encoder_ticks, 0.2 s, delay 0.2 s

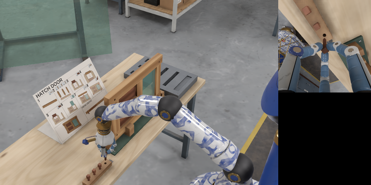R joints -6 51 3 71 -3 55 71, 645 77 62, 4 0 -100, 47 -88 2, 12, tips 0 -13 146, 12 6 145, -13 8 146. Torso joints 512. Base. Camera -73 875 1286, 43 -65 -63, -84 -55 0
1982,2632,2080,2856,2016,2679,2857,12,0,-13,146,12,6,145,-13,8,146,512,0,0,2048

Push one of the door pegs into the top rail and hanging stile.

1982,2397,2031,3297,1974,2232,2873,0,0,-2,141,-1,0,138,1,-3,137,512,0,0,2048
